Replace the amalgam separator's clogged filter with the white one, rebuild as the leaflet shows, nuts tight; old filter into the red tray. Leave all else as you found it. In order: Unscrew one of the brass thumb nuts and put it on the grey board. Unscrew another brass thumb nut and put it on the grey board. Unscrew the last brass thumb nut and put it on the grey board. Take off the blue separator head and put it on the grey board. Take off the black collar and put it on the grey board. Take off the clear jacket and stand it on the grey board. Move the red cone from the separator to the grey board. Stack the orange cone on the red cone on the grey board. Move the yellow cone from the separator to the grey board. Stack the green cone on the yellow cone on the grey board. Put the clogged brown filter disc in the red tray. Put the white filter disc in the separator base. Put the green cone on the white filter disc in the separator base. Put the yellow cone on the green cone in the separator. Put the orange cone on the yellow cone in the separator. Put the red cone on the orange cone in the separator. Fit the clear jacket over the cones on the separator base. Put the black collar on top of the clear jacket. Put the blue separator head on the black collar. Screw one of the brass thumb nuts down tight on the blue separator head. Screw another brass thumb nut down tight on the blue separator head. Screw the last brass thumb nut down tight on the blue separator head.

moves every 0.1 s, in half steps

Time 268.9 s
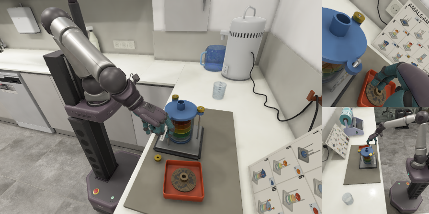C535 R493606355503600500598497480056t515511624i523582625m506582625r490540566l478539560e405520413

R489626498500492500500
R494616500
R497592503
R499566501
R497536503
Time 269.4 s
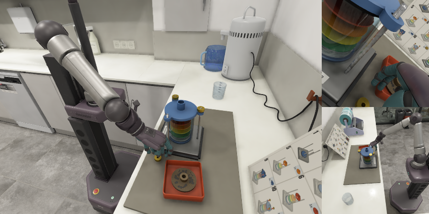C535 R492629354503600500599497483056t515511624i523582625m506582625r490540566l478539560e405528399

hold
hold
hold
R499506501t500505500i500495500m500495500
R499516501
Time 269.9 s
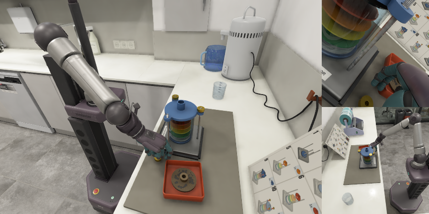C535 R491632354503600500599497483051t515513624i523580625m506579625r490540566l478539560e405529398

R499522501t500505500i500495500
R499520501t500504500i500495500m500496500
R497516503t500504500i500495500m500496500
R497514503t500504500i500495500m500496500
R499510501t500504500i500495500m500496500
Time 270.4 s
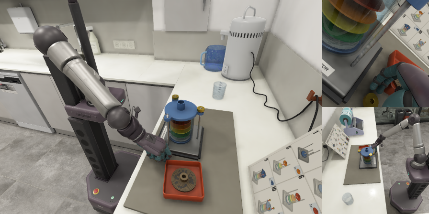C535 R491637355503600500599497483038t515520624i523572625m506573625r490540566l478539560e405531395

Rt500504500i500495500m500496500
R499500501t500504500i500495500m500496500
Rt500505500i500495500m500496501
Rt500505500i500495500m500496501
Rt500505500i500495500m500495500
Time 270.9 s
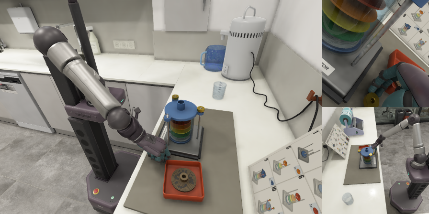C535 R491637354503600500599497483026t515525625i523565626m506567626r490540566l478539560e405531395

Rt500505500i500497500m500494500
Rt500500499i500500499m500494500
Rm500495500
Rt500507499i500496499m500499499
Rt501514498i500494499m500498498r500500498l501501498
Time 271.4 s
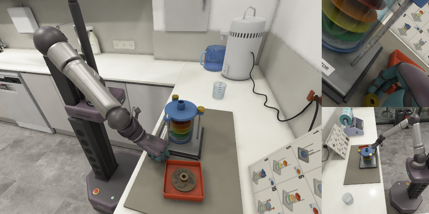C535 R491637354503600500599497483022t515525625i524563625m506562626r490540566l478539560e405531395

Rt500512498r500500497
R499498501t501512497i499494499m500496498r500500497l501501497
R499492501m500495498r500500497
R499478501t501512497i498493498r500500497l501500498
R499460501r500500497l500500498
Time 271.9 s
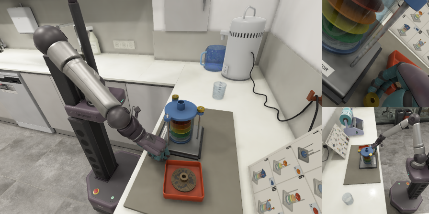C535 R491636354503600500599497483021t515527624i524564626m506563625r490540562l479540556e405531396

R499432501i499492498m500494498r500500497l500500498
R499404501l500500498
R499380501499498499500t501513497r500501497l500501498
R499366504500496500500l500501498
R502362507500494500500t502514496i498492497l500501498
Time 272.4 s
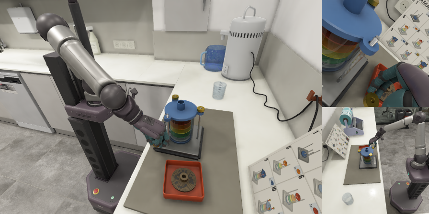C535 R492613355503600499599497484021t515527624i524563626m507563625r490541557l478541552e404523407

R503360508500492500500t502515496i498491497m499493497r500501499l500501498
R506362514500490500500t502516496
R508364518500484500500r500501499
R517376529500474500500r500501499e498494514
R525396535500464500500
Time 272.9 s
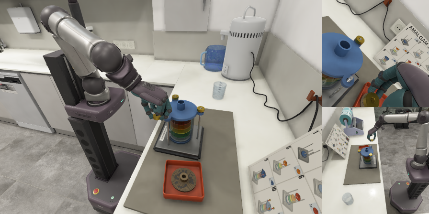C535 R494583359503600499600497497020t515527624i524563626m506562625r490542556l478542551e403518418

R528432541501456501500
R530468545501454501500
R530496545501454501500
R528512541501458499500
R522522533501468499500
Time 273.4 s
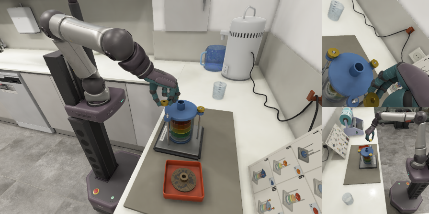C535 R501579368503600501595497530020t515527624i524563626m506562625r490542556l478542551e406521411

R513528522501478499500
R505520512
hold
hold
hold
R499518501
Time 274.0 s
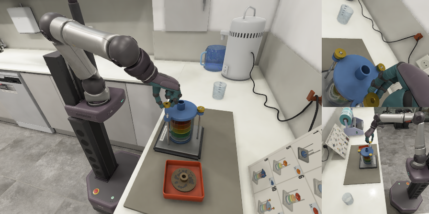C535 R502582369503600501593497537020t515527624i524563626m506562625r490542556l478542551e406523408

R500536503
R500544503
R499538501
R499528501t501515496i498490497m500495498r499501500
R497522503
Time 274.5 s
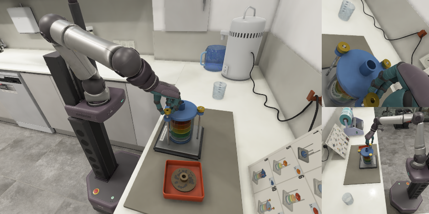C535 R503590370503600501593497536020t515527624i524563626m506562625r490543556l478542551e407524406

R499518501
R497514500499506499500
R497508500499536501500
R496502502499570501500
R496498502499594501500
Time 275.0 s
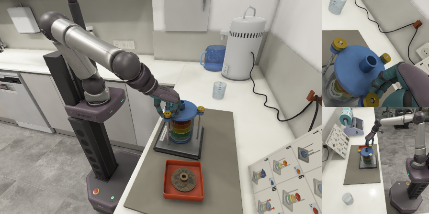C535 R503593369502600501597497526020t515527624i524563626m506562625r489543556l478542551e406521411

R496498502499600499500
R497498500499588499500
R497498500499568499500
R497498500499540499500
hold
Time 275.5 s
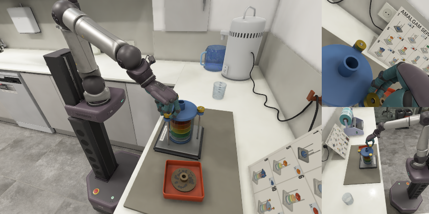C535 R503593369503600499592497461020t514527624i524563626m506563625r489543556l478542551e409515430

hold
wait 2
Rt501508498i499495498m500497499
R499496501t500499500i500499500m500499500
R504496498t500498500i500502500m500502500
R513498498t500496500i500504500m500504500
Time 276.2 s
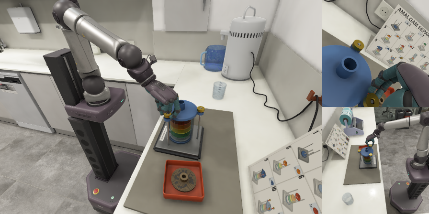C535 R503593369503600498591497459025t514524625i524564626m506564625r489543556l478542551e409514430

R524498506t500493500i500511500m500511500r500499502l500499501
R536498516t501494500i500509500m500509500r500500504l501497503
R545498513500500500500t502498499r500499504l501498505
R548500497r501497504l501499503
R537500474t502505499r501498504l500500502
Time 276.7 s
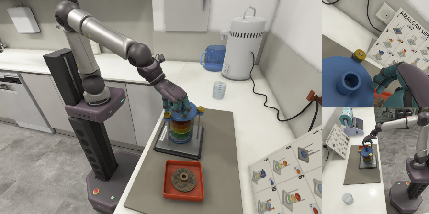C535 R511593370502600499591497459046t517512624i524574626m506573625r490541561l478539555e413516427

R519500455t500507499r500499505l500500502
R490500451t497508500
R465500455t493507500l501500502
R446500479t491502500r500500501
R444500506t492496501l500500502
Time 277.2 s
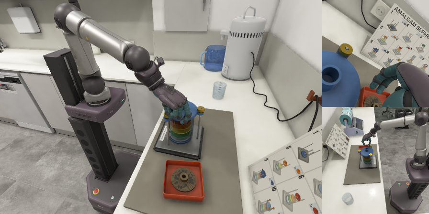C535 R508593362503600499591497458031t514527623i524574626m506574625r490540566l479539558e413517422

R458500532t495492501l500500502
R480502547t499491501
R506500548t501493501
R528500541t504495501
R542500519t505498501
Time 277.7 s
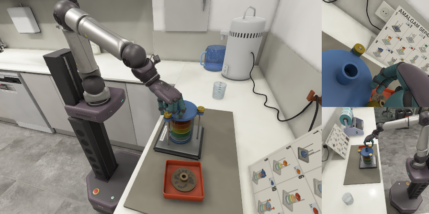C535 R507593371502600498591497459045t510513625i524574626m506574625r490540566l479539560e411515429

R548500497t506502500
R537500471t505505500
R518500452t502508499
R490500448t499509499
R466498454t494508499e485504481
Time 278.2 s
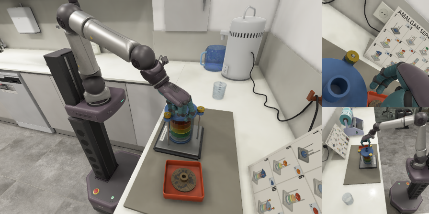C535 R513593365502600499591497459036t523523624i524574626m506574625r490540566l479539560e415517422

R448498477t491503500e472496502
R444500503t491496501
R456502531t494491501
R477502547t498489501
R506500548t501490501
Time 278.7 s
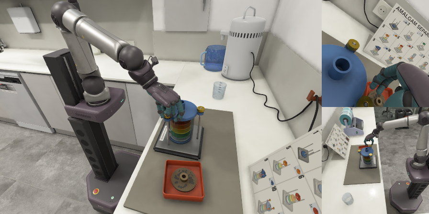C535 R504593366503600498591497459037t509522623i524574626m506574625r490540566l479539560e410515426

R528500541t504493501
R549500523t506497501
R558500504t506501501
R549500472t505505500
R525500445t502506500
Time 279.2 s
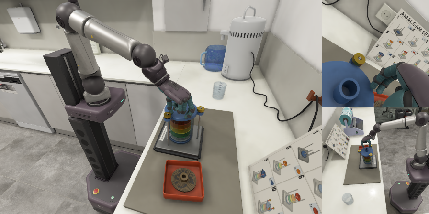C535 R515593369502600499591497459043t516515625i524574626m506574625r490540566l479539560e414517424

R486500437t500505500
R453498447t499504500
R434498478
R431498511t499501500
R450500544t499500500
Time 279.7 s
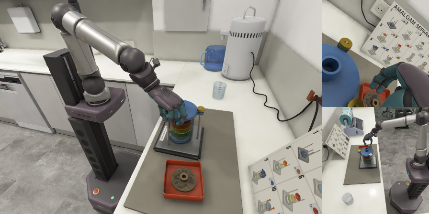C535 R505593362503600498591497459038t515520625i524574626m506574625r490540566l479539560e411517422

R471500560
R489498549
R496498526
hold
hold
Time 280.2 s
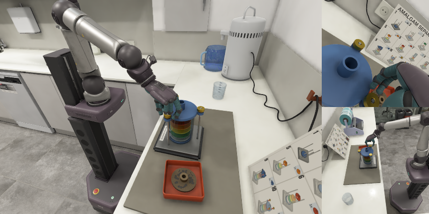C535 R503593370503600498591497459038t515520625i524574626m506574625r490540566l479539560e408515430

hold
hold
R504500498
R513500498
R524500506
R535498515
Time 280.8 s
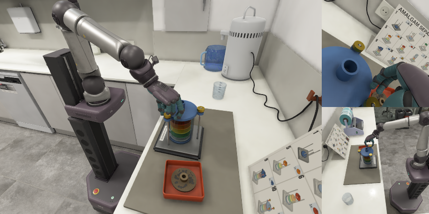C535 R505594369502600499591497459040t514519625i524574626m506574625r490540566l479539560e409515428

R545498510
R549498496t502505499
R538500472t501507499
R518500452t499508499
R490500443
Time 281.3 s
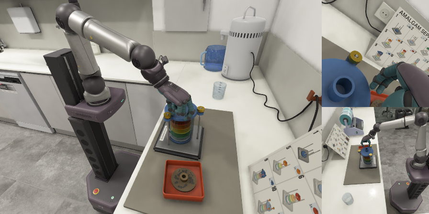C535 R513594366502600499591497459036t520522624i524574626m506574625r490540566l479539560e414517423

R466498442t495503500
R443500471t494499500
R437498508t497497500
R450498544t500497500
R471498560t501497500
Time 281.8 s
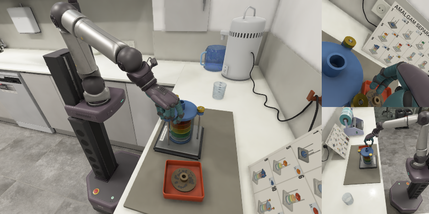C535 R503594365503600498591497459037t514522624i524574626m506574625r490540566l479539560e410516425

R489500549
R496500526501494501500
R498500506501464501500e484510464
R499500499501430501500
R497498497500402500500
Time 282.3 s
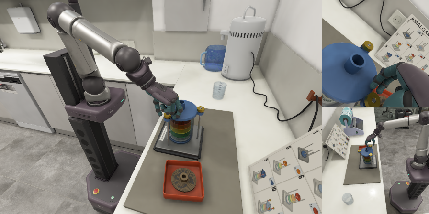C535 R502594370501600499599498483038t515520624i524574626m506574625r490540566l479539560e407516424

R499496499501384499500
R499496499501374499500
R499498499501368499500
R499500499501380499500
R497502500501402499500
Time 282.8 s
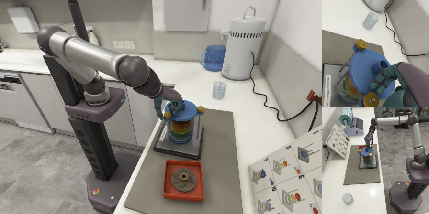C535 R503593369502600501573497568038t515520624i524574626m506574625r490540566l479539560e408531396

R497502500501432501500
R497500503
hold
R497498503500498500500
hold
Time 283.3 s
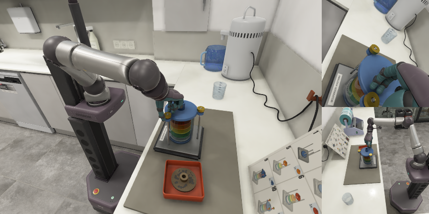C535 R502594369502600502556497583038t515520624i524574626m506574625r490540566l479539560e414538389

hold
R500500503500498500500t500504500i500494500m500495500
hold
Rt500504500i500494500m500495500
R499498501500502500500t500503501i500494500m500495500
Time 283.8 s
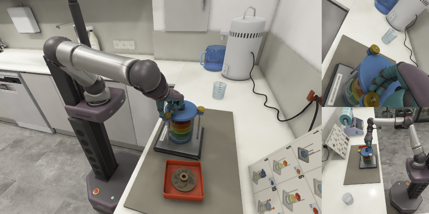C535 R503594370502600503555497583028t515524624i524567626m506568625r490540566l479539560e414538389

Rt500503501i500494500m500495500
Rt500504500i500494500m500495500
Rt500506500i500499500m500495500
R496498502500506500500t500505499i499496499m500498499
R496500502500534500500t501512497i499493498m500496498r500500498l500500498
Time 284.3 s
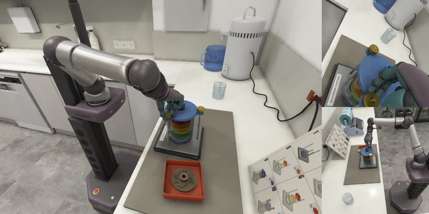C535 R503594370502600503558497582023t515527625i524565626m506564626r490540566l479539560e414538389

R496500502499566501500t501513496i499491497m500494497r500500497l501500497
R497498503499590501500r500500497
R497498503499598499500t503513496r500500497l501501497
R499498501499600499500t504515496m500492497r500500497
R499498501499598499500t504517495i498491497r500500497l500500498
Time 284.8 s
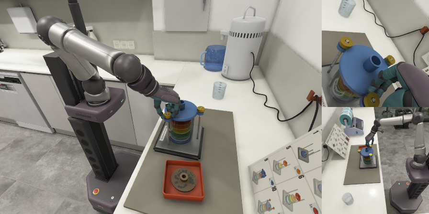C535 R502594370502600501596498528021t514528624i525563625m506564625r490540561l479540555e405525404

R499498501499584499500t504517495m500491496r500500497l500500498
R499498501499564499500l500500498
R497498500499538499500t505517495r500501497l500501498
hold
hold
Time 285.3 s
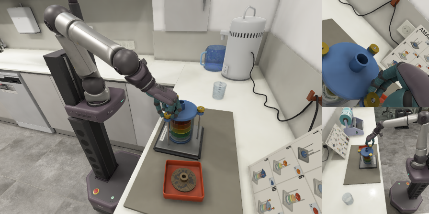C535 R502594370503600499600497491020t514528624i525563625m507564625r490541557l479541552e405518419

Rr500501499l500501499
R497498500500500500500
R499498501500506500500
R499498501500536500500r499501499
R497498503500568500500
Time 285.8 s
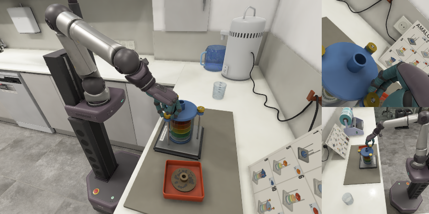C535 R503594369502600500599498485020t515528624i525563625m507564625r490542556l478541551e406517421

R497498503500586500500
R497498503500588500500
R499498501500580500500t506517495r500501499
R499496501499568499500
R497496500499552499500
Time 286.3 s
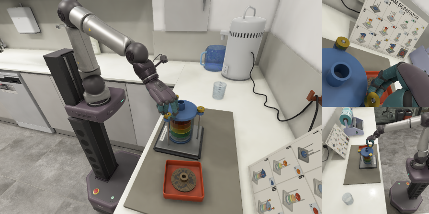C535 R503594370502600498570498428020t513528624i525563625m507564625r490543556l478542551e411514435

R497496500499530499500
Rt508517495
hold
Rt510517495m498491496
hold
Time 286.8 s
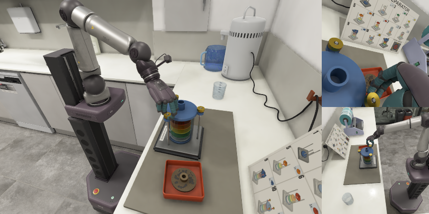C535 R503594370502600498563497423020t512528624i525562625m507564625r490543556l478542551e412514437

hold
R497498500500502500500
R497496500
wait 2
R497496500500500500500t505510498i498495499m500496499
Rt500501500i500499500m500499500
Rt500498500i500502500m500502500
R497492500t500496500i500504500m500504500
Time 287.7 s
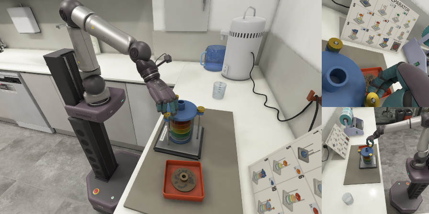C535 R503594370502600498563497423023t514526624i525564626m505564625r490543556l478542551e412514437

R497478500t501492500i500511500m500509500r500499502l500500502
R496458502t501489500i500513500m500512500r500498504
R491434498500492500500t501492500i499510500m501509500r500499503l501498505
R484420494500482500500t500497500i499504500r500499506l500499503
R477424490500470500500l501497504
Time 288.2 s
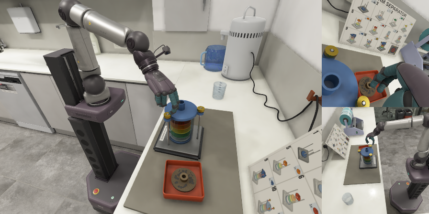C535 R502584369502600498566497425046t515516624i524578626m506577625r490541560l478540555e410513439

R471438488500460500500r500500504l501498503
R469452486500456500500r500500502l501499503
R469458486500454500500r500500502
R471462488500456500500
R474466487500460500500l500501501
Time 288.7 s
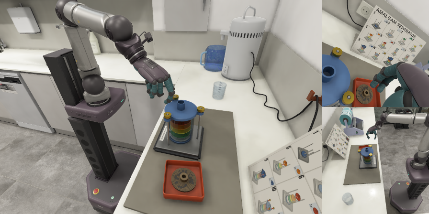C535 R496572366502600498586498449046t515516624i524578626m506577625r490541565l479538559e407513440

R480474490500468500500
R484482494500478500500
R490488496500488500500
hold
R497498500
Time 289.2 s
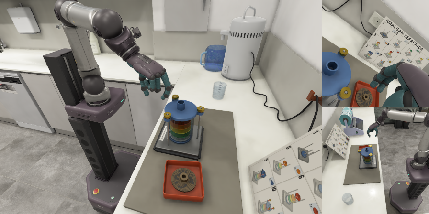C535 R493569365502600499593497464046t515516624i524578626m506577625r490541566l479539560e407513439

hold
hold
hold
hold
R499502501
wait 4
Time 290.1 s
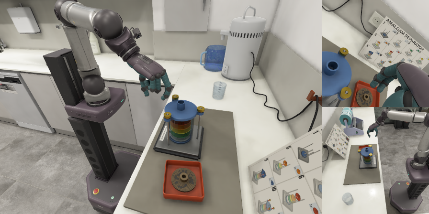C535 R493569365502600499593498464046t515516624i524578626m506577625r490541566l479539560e407513439

hold
hold
hold
hold
hold
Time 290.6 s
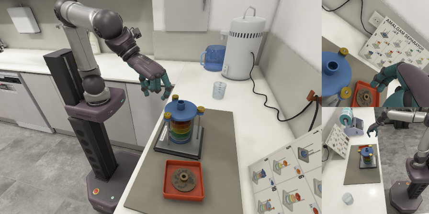C535 R493569365502600499593498464046t515516624i524578626m506577625r490541566l479539560e407513439

done
